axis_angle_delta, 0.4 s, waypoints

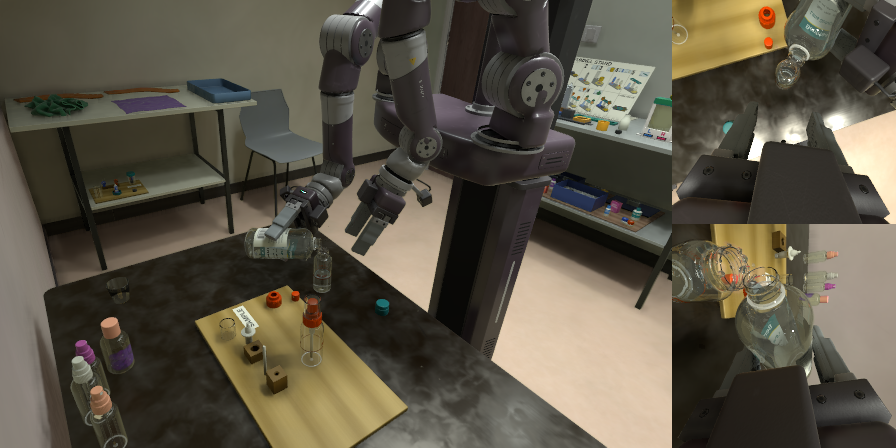R 461 43 94, 78 45 -42, 35 25 91, 62. L 321 114 118, 44 -13 -89, -27 -96 0, 62. Base. Camera 673 730 537, -39 -79 -48, -91 42 4

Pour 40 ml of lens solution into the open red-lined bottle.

right position: 0.0 0.0 0.1; rotation: 0.78 -0.51 -0.36 0.1; gripper: 5.5
left position: 0.0 0.0 0.0; rotation: -0.61 -0.62 0.48 0.1
base: 0.0 0.0 0.0
